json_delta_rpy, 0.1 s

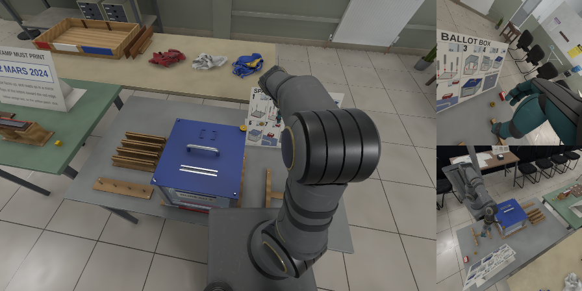R 460 -90 323, 0 0 -100, 23 -97 0, 44, tips 12 11 104, 18 68 105, 4 68 105. Base. Head 0 56. Camera 11 159 819, 56 0 -83, 0 -100 0

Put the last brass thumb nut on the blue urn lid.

{"arm": {"position": {"x": -1.6, "y": -18.9, "z": -0.4}, "rotation": {"roll": 0.0, "pitch": 0.0, "yaw": 6.3}}}
